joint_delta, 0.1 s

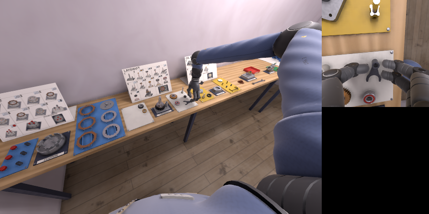R joints 107 42 -128 86 -69 18 -57, 820 -417 842, -10 -1 -99, -98 -14 10, 29, tips 0 -26 159, 15 25 160, -15 25 160. Torso joints 660. Camera 137 -20 1478, 70 -11 -71, -17 -99 0

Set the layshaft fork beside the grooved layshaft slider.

R483500501495512490500496t500503499i500498499m500498499
